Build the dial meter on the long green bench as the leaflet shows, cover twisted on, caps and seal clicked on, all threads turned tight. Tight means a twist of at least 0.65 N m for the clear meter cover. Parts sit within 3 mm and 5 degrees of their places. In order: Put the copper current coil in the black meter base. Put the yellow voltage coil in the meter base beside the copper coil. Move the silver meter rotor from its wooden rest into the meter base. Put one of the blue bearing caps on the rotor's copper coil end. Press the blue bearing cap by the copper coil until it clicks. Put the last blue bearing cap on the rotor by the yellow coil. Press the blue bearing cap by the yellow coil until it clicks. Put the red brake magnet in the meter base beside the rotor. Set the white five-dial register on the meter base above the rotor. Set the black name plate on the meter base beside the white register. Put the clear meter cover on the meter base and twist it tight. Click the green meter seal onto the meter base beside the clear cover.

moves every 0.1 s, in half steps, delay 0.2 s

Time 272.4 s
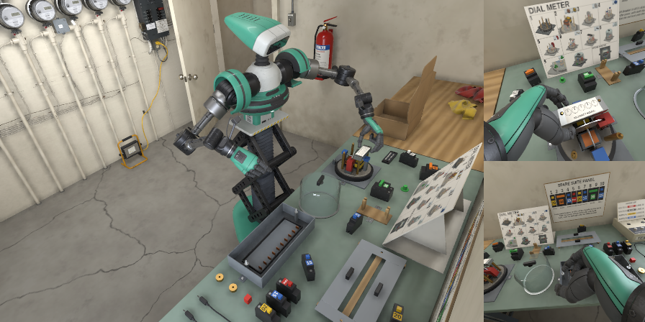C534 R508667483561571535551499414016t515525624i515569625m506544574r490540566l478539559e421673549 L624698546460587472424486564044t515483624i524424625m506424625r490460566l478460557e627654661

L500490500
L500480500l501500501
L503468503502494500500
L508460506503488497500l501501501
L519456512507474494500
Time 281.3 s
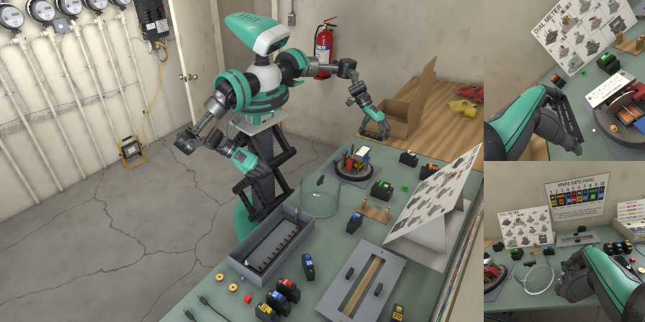C534 R508667483561571535551499414016t515525624i515569625m506544574r490540566l478539559e421673549 L632689560499600500433499575096t515512623i521393624m504393625r487399622l472402606e629645663

L447480478499574502500e502488493
L449486478500574502500e503496487
L449492478500574500500e502504477
L451502477500576502500e502510467
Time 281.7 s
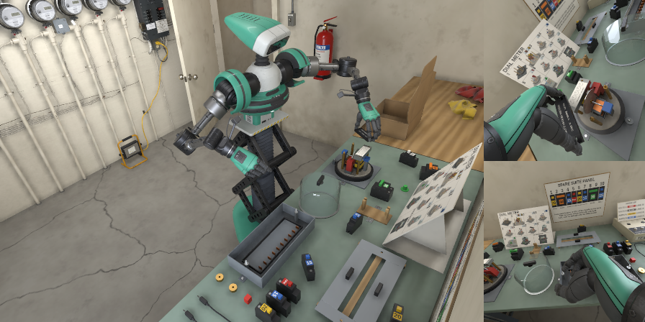C534 R508667483561571535551499414016t515525624i515569625m506544574r490540566l478539559e421673549 L621684556498600501480499598096t515512623i521393624m504393625r487399622l472402606e629643664

L453510479500574502500
L460518479500572502500t499484504i500509503m500507501r501500500
L463524483498566500500
L472528486498554500500
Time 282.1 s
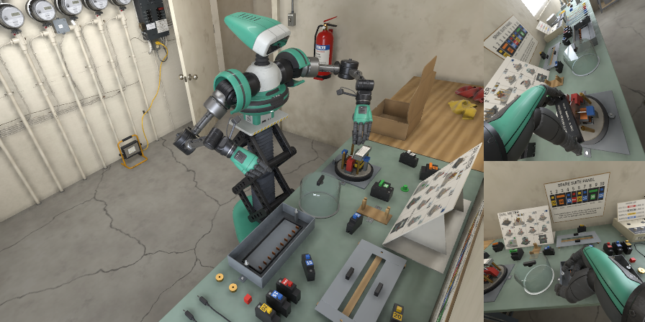C534 R508667483561571535551499414016t515525624i515569625m506544574r490540566l478539559e421673549 L611685552498600502531499595096t515512623i521393624m504393625r487399622l472402606e629644657

L479528491500540500500
L488522495500524500500
L493516498500512500500
hold
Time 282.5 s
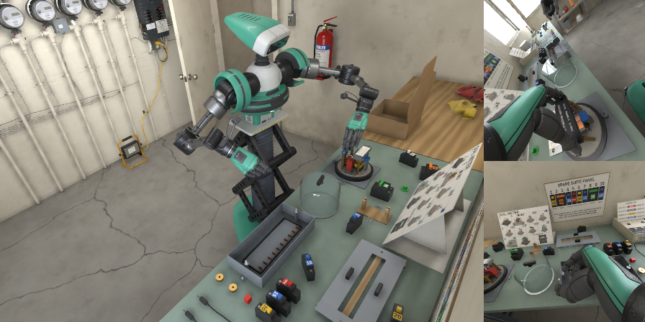C534 R508667483561571535551499414016t515525624i515569625m506544574r490540566l478539559e421673549 L606691549498600502562500578096t514512623i522393624m504393625r488399622l472402606e629649649

L500504500
hold
hold
hold
Lt501483504i499508502r500501500
